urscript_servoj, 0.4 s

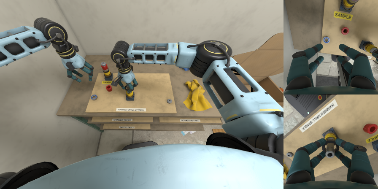R joints 89 12 -94 85 -90 86 -155, 459 19 137, -1 0 -100, 66 75 -1, 22, tips 19 -19 129, 19 19 130, -19 18 130, -19 -19 130. L joints 106 49 -104 94 -80 87 -47, 509 238 206, 0 0 -100, 0 -100 0, 39, tips 18 28 131, 19 -27 131, -19 -27 131, -19 27 131. Torso joints 680. Base. Camera 123 -9 585, 52 -8 -85, -15 -99 0
servoj([1.5568, 0.2022, -1.6421, 1.4853, -1.5767, 1.4995, -2.7013]) # right
rq_move(204) # right
set_thumb([0.019, -0.019, 0.129]) # right
set_index([0.019, 0.019, 0.130]) # right
set_middle([-0.019, 0.018, 0.130]) # right
set_ring([-0.019, -0.019, 0.130]) # right
servoj([1.8511, 0.8538, -1.8190, 1.6340, -1.3916, 1.5252, -0.8173]) # left
rq_move(166) # left
set_thumb([0.018, 0.028, 0.131]) # left
set_index([0.019, -0.027, 0.131]) # left
set_middle([-0.019, -0.027, 0.131]) # left
set_ring([-0.019, 0.027, 0.131]) # left
set_torso([0.680])
set_base([0.000, 0.000, 0.0000])

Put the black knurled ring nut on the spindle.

servoj([1.5223, 0.2000, -1.6691, 1.4798, -1.6087, 1.4612, -2.7011]) # right
rq_move(240) # right
set_thumb([0.018, -0.011, 0.127]) # right
set_index([0.021, 0.005, 0.125]) # right
set_middle([-0.017, 0.005, 0.125]) # right
set_ring([-0.017, -0.004, 0.124]) # right
rq_move(167) # left
set_thumb([0.018, 0.027, 0.131]) # left
set_base([0.000, 0.000, -0.0003])
